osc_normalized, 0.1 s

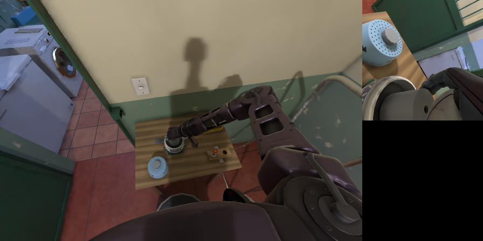R 460 -52 136, 36 -3 -93, 7 100 -1, 49, tips 13 7 105, 20 69 105, 5 69 105, -8 34 48, -18 34 44. Base. Head -13 56. Camera 121 -18 796, 55 -12 -82, -22 -98 0

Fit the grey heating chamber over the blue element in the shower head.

[0.000, 0.001, -0.009, 0.000, 0.000, 0.000, 0.15, 0.003, 0.038, -0.022, -0.001, -0.020, -0.006, 0.001, -0.020, -0.007, 0.000, 0.000, 0.000, -0.002, 0.006, -0.006, 0.000, 0.000, 0.000, 0.000, 0.000]
